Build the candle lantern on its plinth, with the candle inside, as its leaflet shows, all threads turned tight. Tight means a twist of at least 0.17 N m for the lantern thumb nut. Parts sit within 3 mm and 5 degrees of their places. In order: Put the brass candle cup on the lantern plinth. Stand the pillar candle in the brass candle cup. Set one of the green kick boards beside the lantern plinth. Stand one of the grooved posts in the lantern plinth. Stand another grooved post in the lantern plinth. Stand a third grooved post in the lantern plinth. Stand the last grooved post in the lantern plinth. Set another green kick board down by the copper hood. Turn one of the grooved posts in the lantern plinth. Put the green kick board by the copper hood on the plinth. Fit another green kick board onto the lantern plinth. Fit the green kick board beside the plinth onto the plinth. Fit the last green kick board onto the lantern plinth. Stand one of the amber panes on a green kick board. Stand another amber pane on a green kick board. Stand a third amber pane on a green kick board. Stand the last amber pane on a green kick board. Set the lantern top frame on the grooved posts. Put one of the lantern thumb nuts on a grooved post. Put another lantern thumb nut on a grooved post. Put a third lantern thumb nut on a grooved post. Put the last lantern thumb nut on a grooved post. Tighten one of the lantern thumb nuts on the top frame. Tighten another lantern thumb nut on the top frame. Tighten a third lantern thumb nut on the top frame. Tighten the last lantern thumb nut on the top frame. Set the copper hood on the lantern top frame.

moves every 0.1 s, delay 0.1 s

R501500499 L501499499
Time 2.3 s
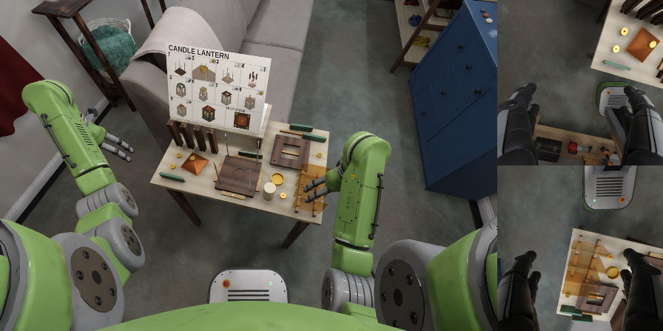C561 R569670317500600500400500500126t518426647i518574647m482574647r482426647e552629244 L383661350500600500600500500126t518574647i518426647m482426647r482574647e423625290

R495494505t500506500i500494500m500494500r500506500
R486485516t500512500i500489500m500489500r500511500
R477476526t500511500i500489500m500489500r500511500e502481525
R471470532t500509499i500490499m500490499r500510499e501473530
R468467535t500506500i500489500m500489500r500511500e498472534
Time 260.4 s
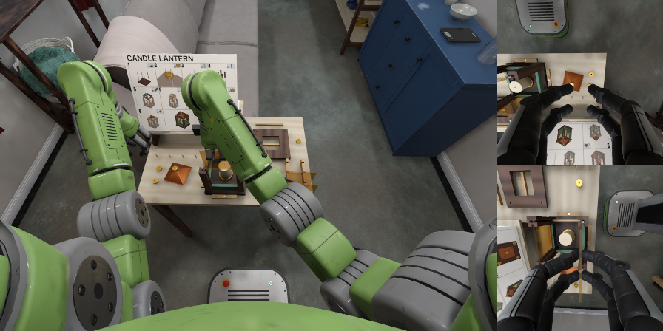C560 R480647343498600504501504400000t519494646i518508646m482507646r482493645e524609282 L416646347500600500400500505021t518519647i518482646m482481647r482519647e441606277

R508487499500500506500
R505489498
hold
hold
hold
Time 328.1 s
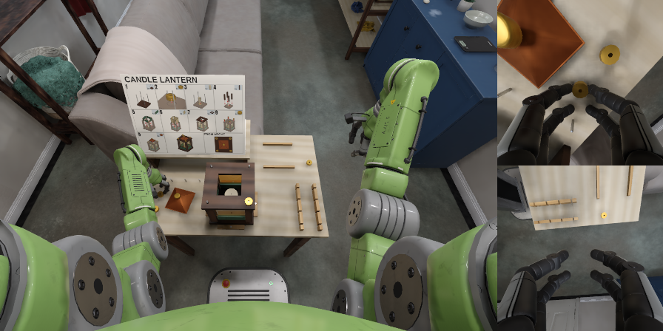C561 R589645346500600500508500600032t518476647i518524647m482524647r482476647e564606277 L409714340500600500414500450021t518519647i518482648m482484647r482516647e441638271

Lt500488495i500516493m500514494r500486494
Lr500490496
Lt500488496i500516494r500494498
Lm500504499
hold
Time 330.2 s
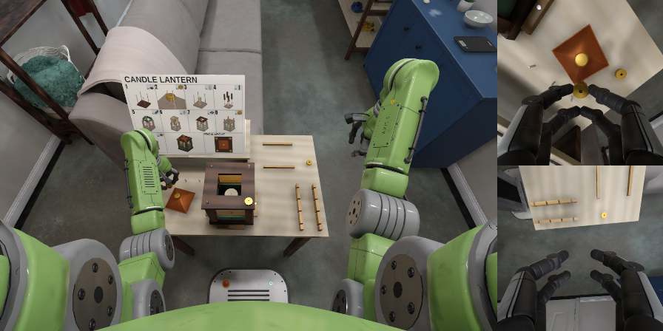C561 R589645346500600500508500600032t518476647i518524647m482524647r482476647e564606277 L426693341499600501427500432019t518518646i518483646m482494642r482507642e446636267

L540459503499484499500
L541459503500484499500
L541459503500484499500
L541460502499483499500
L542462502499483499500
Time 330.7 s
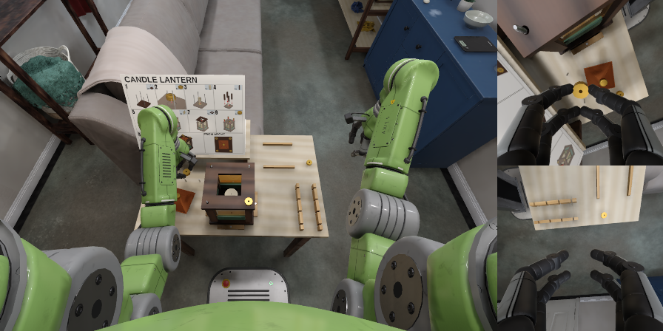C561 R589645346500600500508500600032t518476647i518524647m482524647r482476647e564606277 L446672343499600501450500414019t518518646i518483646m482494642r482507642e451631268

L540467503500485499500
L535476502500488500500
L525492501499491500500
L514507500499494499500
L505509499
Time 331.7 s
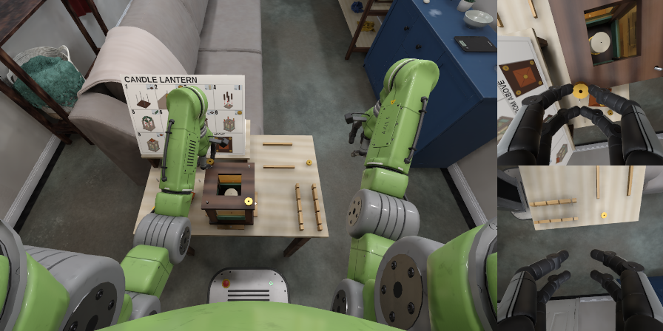C561 R589645346500600500508500600032t518476647i518524647m482524647r482476647e564606277 L466661345500600500474500403019t518518646i518483646m482494642r482507642e457626273

hold
L499499499
L498499499
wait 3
L500500498
L500500497
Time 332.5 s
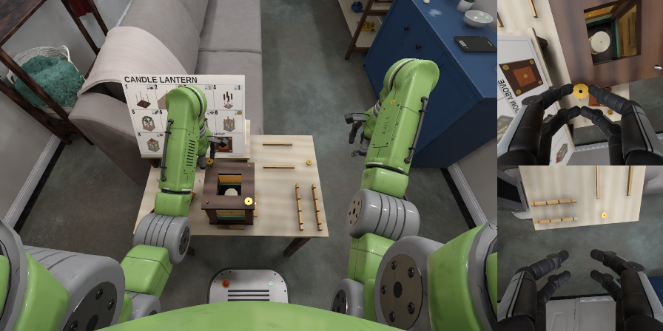C561 R589645346500600500508500600032t518476647i518524647m482524647r482476647e564606277 L466661345500600500474500403019t518518646i518483646m482494642r482507642e457626273

L500501497
L500502498e500499500
L500505499e500500500
L499507499e500502500
L499506499e500503501
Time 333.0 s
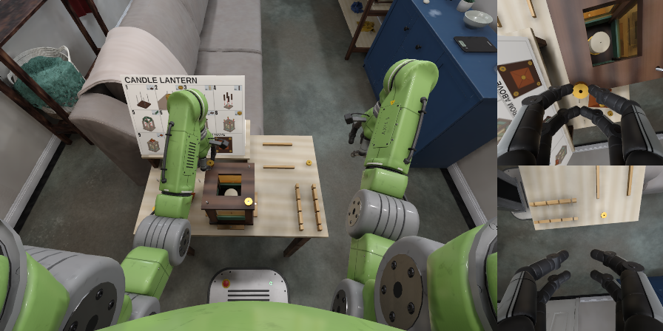C561 R589645346500600500508500600032t518476647i518524647m482524647r482476647e564606277 L466663344500600499474499403019t518518646i518483646m482494642r482507642e457626272

R499499499
hold
hold
L500501498
L500504499500501500500
Re500501501 L500503500500504500500e500497500
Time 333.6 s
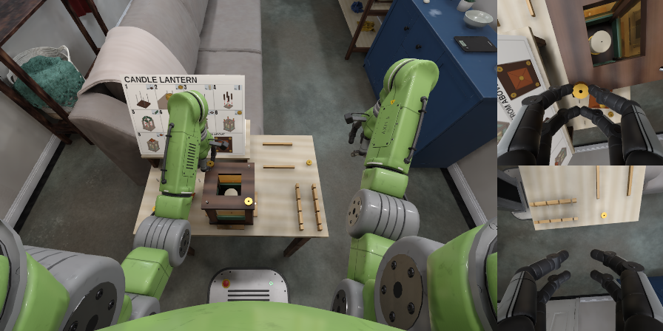C561 R589645346500600500508500600032t518476647i518524647m482524647r482476647e564606277 L466664344500600500474500403019t518518646i518483646m482494642r482507642e457627272

L500501500500509500500
L501500501500521500500
L502500503500533500500
L504499504500545500500
L506500504501553500500
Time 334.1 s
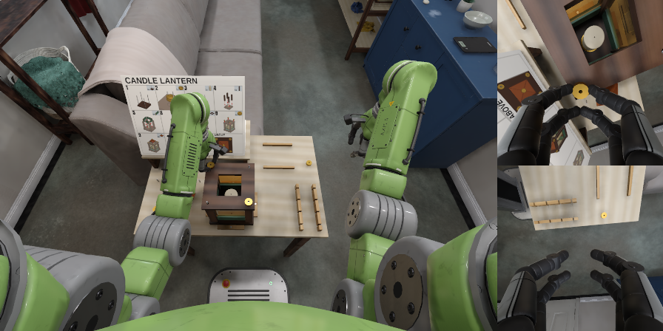C561 R589646346500600500508500600032t518476647i518524647m482524647r482476647e564607277 L467666345500600499448499415019t518518646i518483646m482494642r482507642e457626272

L507500503501556500500
L508499502500556500500
L509499500500556500500
L509500499500557500500
L509500497500557500500
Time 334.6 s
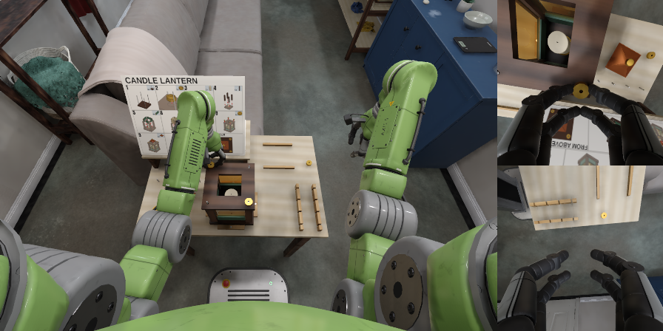C561 R589646346500600500508500600032t518476647i518524647m482524647r482476647e564607277 L470666347499600500400499496019t519518646i518483646m482494642r482507642e458622273

L508499495500557500500
L507499493501556499500
L506500492500556499500
L505499491500556500500
L504499490500557500500
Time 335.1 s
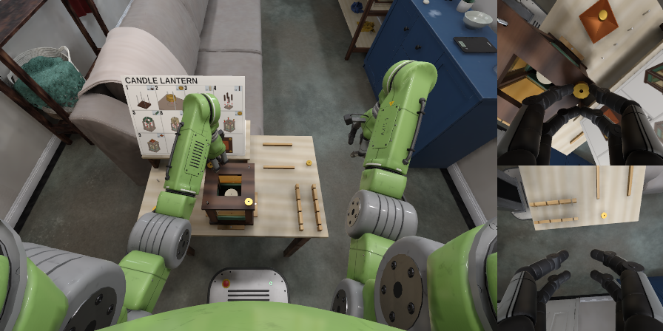C561 R589646346500600500508500600032t518476647i518524647m482524647r482476647e564607277 L474666345500600501444500583019t519519646i518484646m482494642r482507642e459618270

L502500490500557500500
L500500490500557500500e498499493
L498499490500557500500e498504494
L497499491500557500500e498505494
L495499492500556500500i500515494e498502496
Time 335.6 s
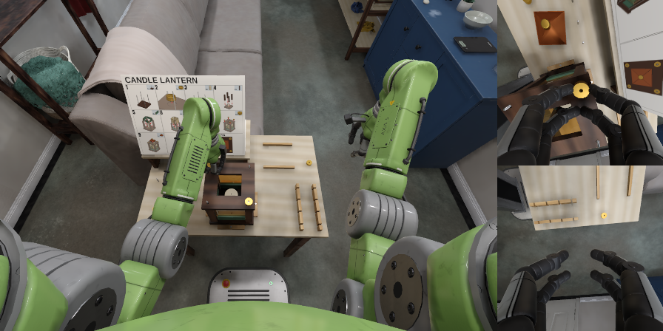C561 R589645346500600500508500600032t518476647i518524647m482524647r482476647e564607277 L474666341500600501541499591019t519519646i518484646m482494642r482507642e458616266

L494499493499556500500e498501496
L493499494499557500500e498501498
L492499496500557500500e498502499
L492499498500557500500e498500500
L492499499500555500500e498499502
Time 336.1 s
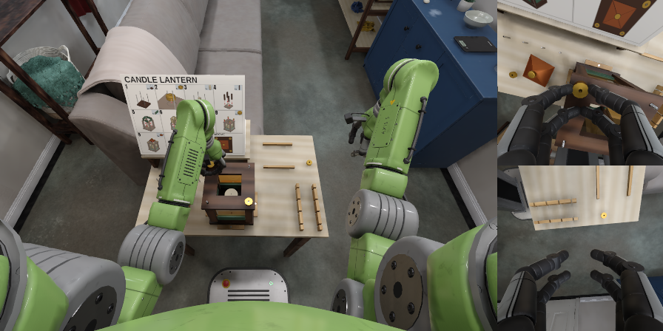C561 R589645346500600500508500600032t518476647i518524647m482524647r482476647e564606277 L471665339500600500599500513019t519517646i518483646m482494642r482507642e457616264

L493499500500547500500e499499503
L495500500500536500500e499498502
L497499500500520500500e500497502
hold
hold
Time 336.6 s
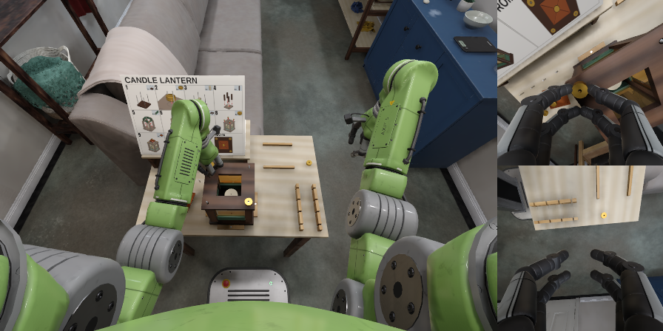C561 R589646346500600500508500600032t518476647i518524647m482524647r482476647e564607277 L468666339500600500582500443019t519517646i518482647m482494642r482507642e456616264

hold
R493500507500486500500t500499500i500502500m500502500r500498500 Lt500495498i500509497m500502499r500498499
R486501515500471500500 Lt500501500i500501500m500501500r500499500
R480499522500459500500 Li500499500m500499500r500501500
R477496525501453500500 L499497498t500502500i500499500m500498500r500502500
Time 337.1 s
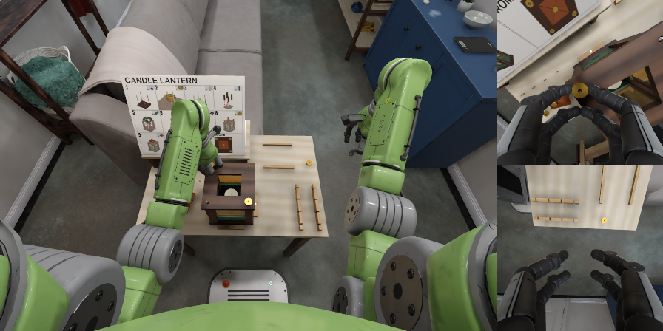C561 R587646350500600500489500599034t518475647i518525647m482525647r482475647e563606279 L468666340500600500582500443020t519518646i518481647m482494642r482507643e456616264

R476494527501451500500 L499485498500495500500t500502500i500498500m500497500r500502500
R477494526501451500500e497494512 L496472499500488500500t500503500i500498500m500497500r500503500e500492506
R477498526501450500500e497499511 L486464501500474500500t500504500i500496500m500489502r500510502e498490508
R478504526500451500500 L475465503500462500500m500488503r500511503e495490510
R481514522500451500500 L463472504500456500500m500488503r500511503e492491511
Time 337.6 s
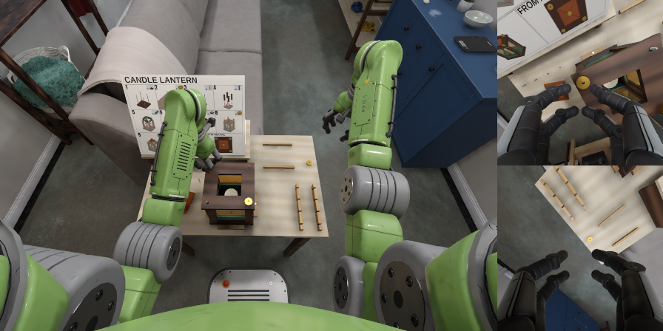C561 R575644364500600501417500556035t518475647i518526647m482526647r482474647e561601289 L466656340500600500591500459028t519522646i518478647m482489643r482512643e456613265

R485524516500451501500 L455482505499455500500r500507502
R490533508501450501500e497506504 L451490505499454500500m500496501
R495534504502450500500 L451493505500454500500m500497501r500502501
R499537500501451500500 L452495505500455501500
R500537498501451500500e500516500 L452496505500456501500r500501500
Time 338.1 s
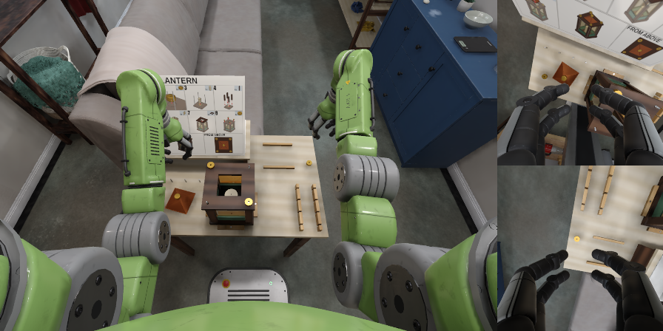C561 R569658371500600500405499470035t518475647i518526647m482526647r482474647e559601295 L444648343501600500593499538032t519523646i518476647m482477646r482523646e450611270

R501536498501451500500e500517500 L452496505500456501500e484496513
R500537498501450500500 L453495505500457501500e483491513
R501535500501450500500e500512502 L460492505500462501500e485489511
R500537498500450500500 L469493503500470501500e487493511
R501536498501451500500 L482495501500483501500e493495505
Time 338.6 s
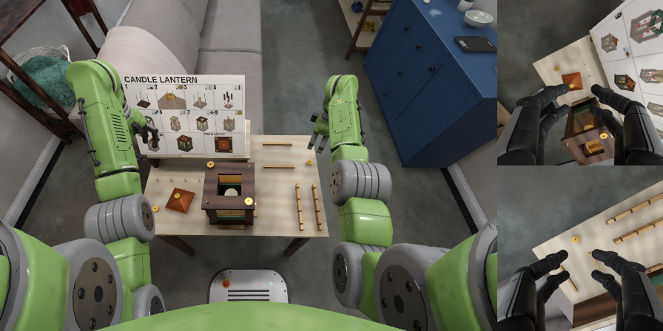C561 R569676372500600499464499407035t518475647i518526647m482526647r482474647e559607295 L420644346501600500540500591032t519523646i518476647m482476647r482524646e442607277

R500536498501451501500e500504501 Le497499503
R501536498501451501500
R501536498501452500500
R501532499501460500500
R500527499501470500500
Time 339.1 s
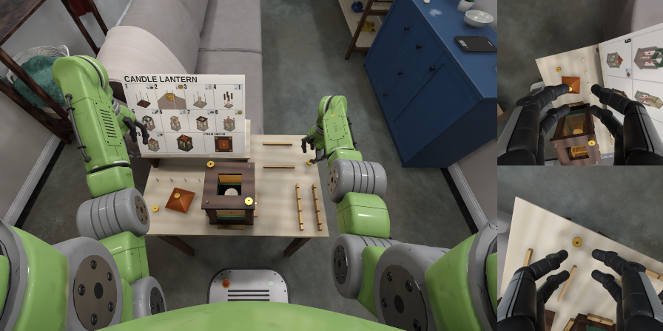C561 R569695372500600499549499413035t518475647i518526647m482526647r482474647e559610298 L415643347500600500526500596032t519523646i518476647m482476647r482524646e440606278

R500515499501484500500
R500505498501494500500
hold
hold
hold
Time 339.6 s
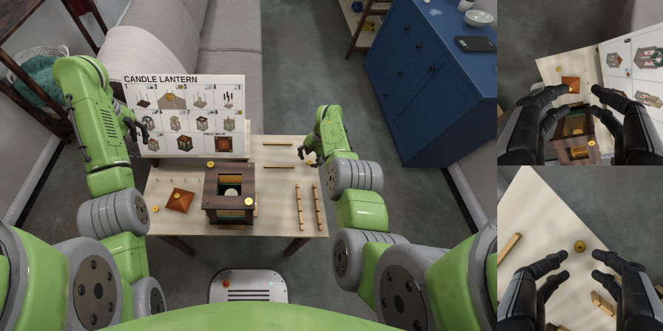C561 R569702371500600499571500430035t518475647i518526647m482526647r482474647e559612300 L415643346500600500527500596032t519523646i518476647m482476647r482524646e440606278

hold
hold
L501500499
hold
L501499498
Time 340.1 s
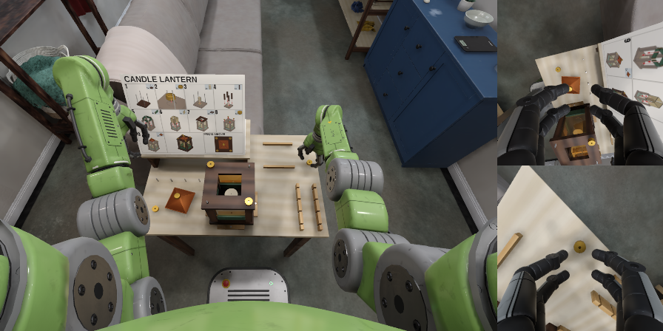C561 R569702371500600500571500430035t518475647i518526647m482526647r482474647e559612300 L416643347500600500527500596032t519523646i518476647m482476647r482524646e440606278

hold
hold
R499511498
R498523498
R498528497500501499500
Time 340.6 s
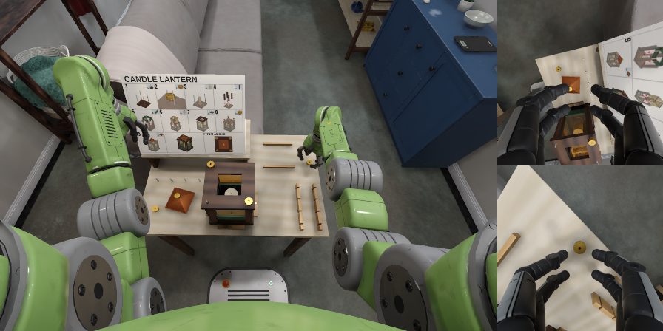C561 R568706371500600499571500430035t518475647i518526647m482526647r482474647e559612300 L416643347500600500527500596032t519523646i518476647m482476647r482524646e440606278

R500523499
R500514498501500500500
hold
hold
hold
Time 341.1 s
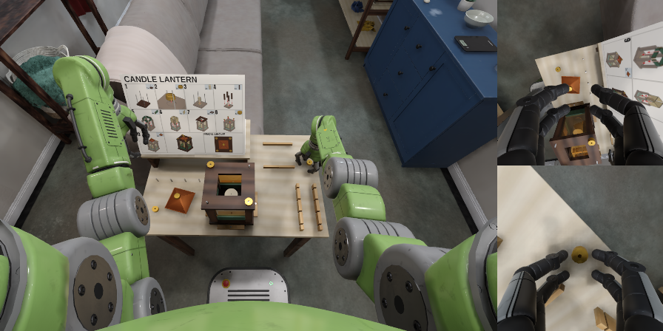C561 R568714371500600500571500429035t518475647i518526647m482526647r482474647e559615302 L416643346500600500527500596032t519523646i518476647m482476647r482524646e440606278

hold
hold
R501499500500495500500t500506500i500494500m500494500r500506500
R502499499500490500500t500511500i500489500m500489500r500511500
R501499499500492500500t500512500i500488500m500488500r500512500
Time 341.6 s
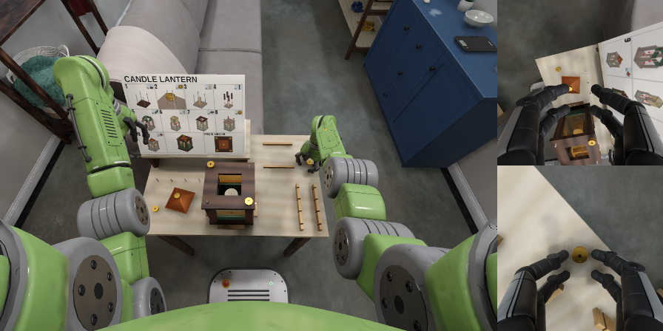C561 R568714371500600500574500433029t518478647i518523647m482523647r482477647e560615303 L416643346500600500527500596032t519523646i518476647m482476647r482524646e440606278

Rt500503499i500496499m500496499r500504499
Rt500505497i500491496m500494497r500506497
Rt500509495i500484493m500490494r500511494
Rt500511496i500484494m500488495r500512495
R500497499t500512495i500484494m500490496r500510496
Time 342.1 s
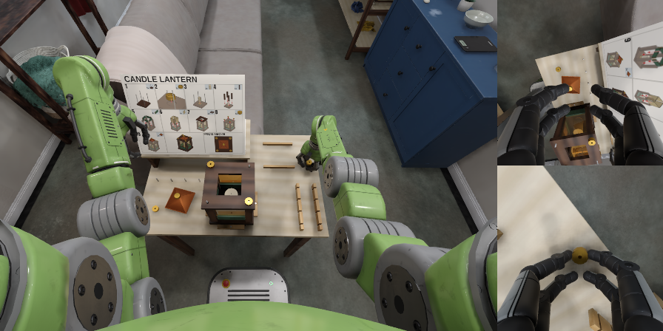C561 R568714371500600500577500436019t518483646i518518646m482509643r482491643e560615303 L416643346500600500527500596032t519523646i518476647m482476647r482524646e440606278

R500489498t500512496m500495499r500505499e499511490
R500482498
R501485498
hold
R500499498
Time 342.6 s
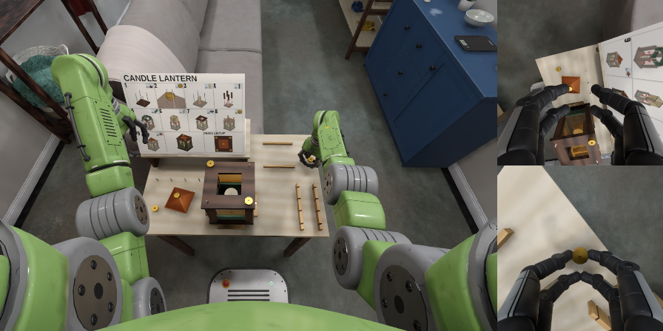C561 R569708371500600500577500436019t518483646i518518646m482507643r482494643e559617299 L416642346500600500527500596032t519523646i518476647m482476647r482524646e440605278

hold
R498498498500499500500
R489490493500494500500
R478480487500488500500
R469472482500483500500
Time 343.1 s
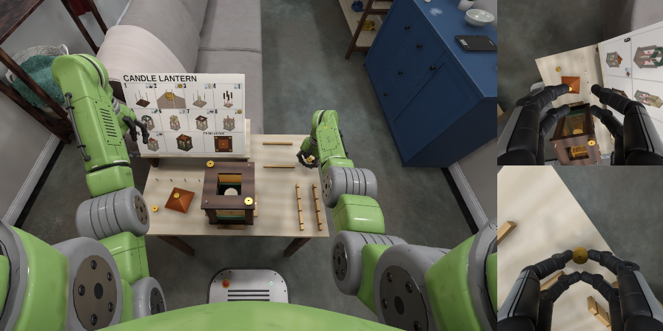C561 R565705369500600500580500441019t518483646i518518646m482507643r482494643e558617297 L416642346500600500527500596032t519523646i518476647m482476647r482524646e440605277

R463467479500479500500
R462465479500478500500
R462464480499478500500
R462464480499478501500
R462464480499478501500
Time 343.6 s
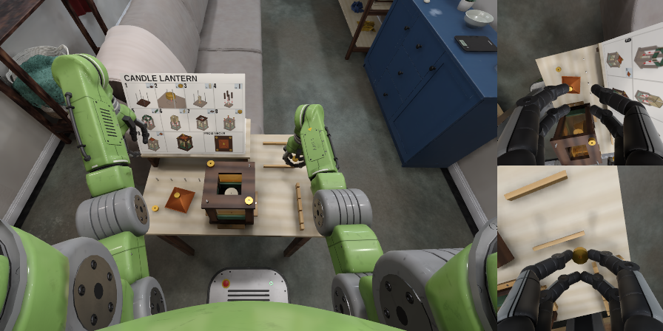C561 R547688360501600501596500474019t518483646i518518646m482507643r482494643e551616284 L416642347500600500527500596032t519523646i518476647m482476647r482524646e441605278

R462465479499478500500
R461464479499478500500
R461464478499478500500e489491489 Le500499501
R461464479499478501500
R461465479499478501500
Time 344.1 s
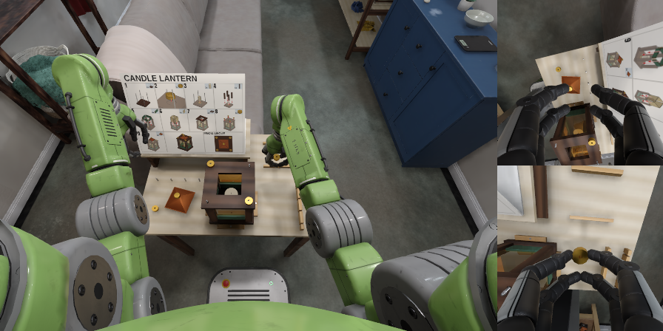C561 R527670350500600501599499513019t518483646i518518646m482507643r482494643e545610274 L416642347500600499527500596032t519523646i518476647m482476647r482524646e440605278

R461468479498478500500
R463473480499480500500
R466481482499483500500
R477496486499487501500
R488508492499492501500
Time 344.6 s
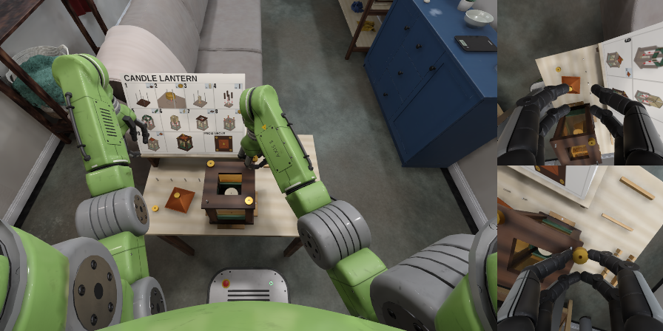C561 R508657340500600500589500546019t518483646i518518646m482507643r482494643e540604270 L416642347500600500527500596032t519523646i518476647m482476647r482524646e441605278

R496510496
R500504499500499500500
R501500499
hold
hold
hold
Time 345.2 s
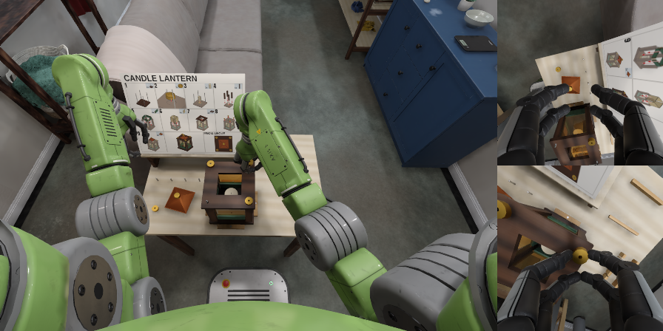C561 R506660339500600500587500550019t518483646i518518646m482507643r482494643e539605270 L416642347500600500527500596032t519523646i518476647m482476647r482524646e441605278

hold
R502499498
hold
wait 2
R500500500
hold
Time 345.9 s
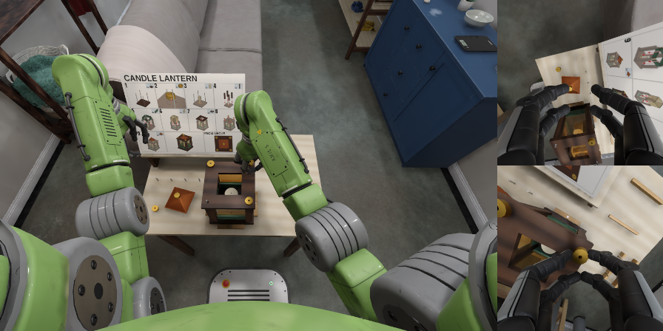C561 R506660339500600500587500550019t518483646i518518646m482507643r482494643e539605269 L416642347500600500527500596032t519523646i518476647m482476647r482524646e441605278

R500501500e499506503 Le500499501
R500502499
R500505499
R501506499
R501506499
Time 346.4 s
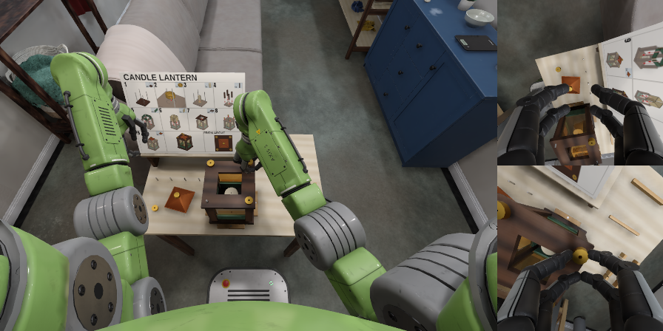C561 R506660339500600500587500550019t518483646i518518646m482507643r482494643e539606270 L416641347500600500527500596032t519523646i518476647m482476647r482524646e441604278

R501502499
hold
hold
R501502499
R501504499500501501500
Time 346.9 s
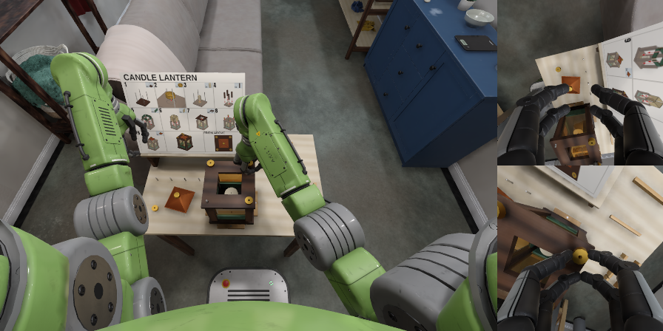C561 R506662339500600500587500550019t518483646i518518646m482507643r482494643e539607270 L416642347500600500527500596032t519523646i518476647m482476647r482524646e441604278

R501503498500504501500
R500500498500509500500
R498500498500521500500
R496500498500534500500
R494500499500547500500
